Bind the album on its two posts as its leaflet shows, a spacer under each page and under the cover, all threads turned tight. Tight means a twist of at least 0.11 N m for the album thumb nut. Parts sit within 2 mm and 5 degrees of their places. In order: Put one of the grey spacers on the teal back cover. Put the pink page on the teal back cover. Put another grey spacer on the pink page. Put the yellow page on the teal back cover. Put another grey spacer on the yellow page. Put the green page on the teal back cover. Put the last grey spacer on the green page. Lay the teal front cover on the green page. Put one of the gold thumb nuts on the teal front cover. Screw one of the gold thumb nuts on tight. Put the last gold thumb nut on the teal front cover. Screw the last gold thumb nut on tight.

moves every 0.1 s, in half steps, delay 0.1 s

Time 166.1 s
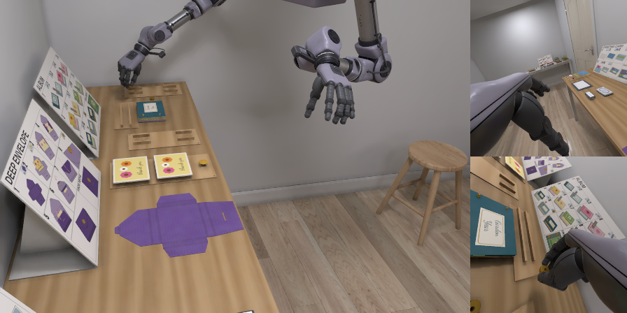C530 R395663677471596503459491409012t517529625i521558626m505554625r488543555l472540551e481578728 L556611497476587458467534588096t515512623i526395624m505394625r484394622l460398603e614610591

R552486439520438518500t499513496m500495498
R552492441520436518500
R552496441520436515500
R552500439523434511500
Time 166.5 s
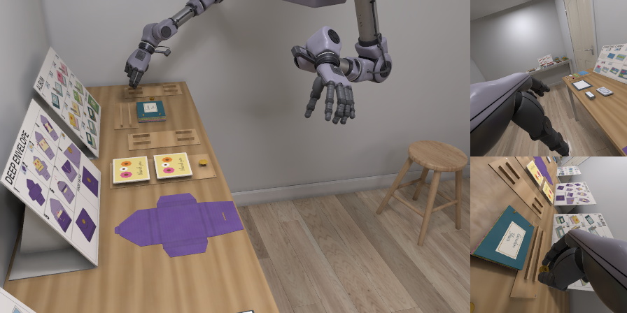C530 R405660665457590501502502400012t516529625i521558626m505555625r488543555l472540551e483579728 L556611497476587458467534588096t515512623i526395624m505394625r484394622l460398603e614610591

R551504437523436501500
R549506438523436494500
R546510440523436484500
R543514443523438477500
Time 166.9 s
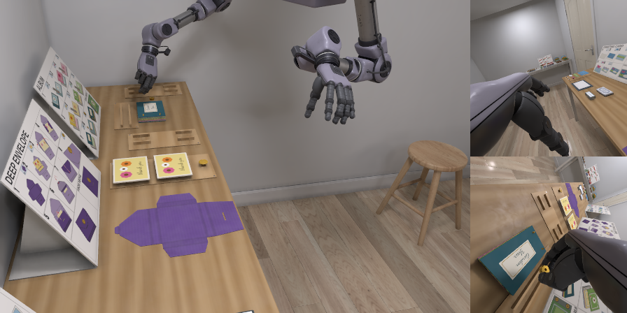C530 R416661652457590495546517413012t516529625i521558626m505555626r488543555l472540551e484590718 L556611497476587458467534588096t515512623i526395624m505394625r484394622l460398603e614610591

R540516442521440468500
R537522445519442462500
R532532448519446457500
R530540449516450457500
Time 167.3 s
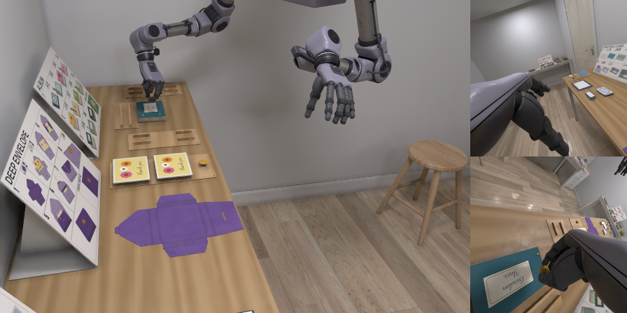C530 R425666642480598495581513442012t516529625i521558626m505555626r488543555l472540551e480605690 L556611497476587457467534588096t515512623i526395624m505394625r484394622l460398603e614610591

R524540461510464466500
R514534478508480480500
R507522495506492491500
hold
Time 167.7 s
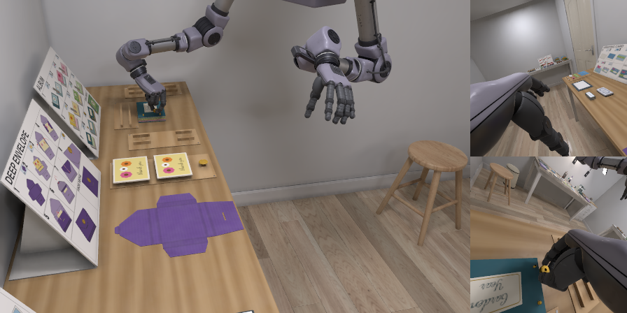C530 R429674636501600499593499462012t516529625i521558626m505555626r488543555l472540551e476607671 L556611497476587458467534588096t515512623i526395624m505394625r484394622l460398603e614610591

R500500500500500500500
hold
hold
hold
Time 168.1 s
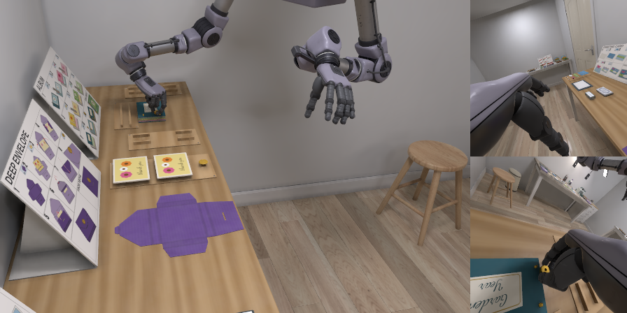C530 R430674635501600499593499463012t516529625i521558626m505555626r488543555l472540551e476607671 L556611497476587458467534588096t515512623i526395624m505394625r484394622l460398603e615610591

hold
R506500508500490500500
R512500516500480500500
R513500518500478500500
R509502513500482500500
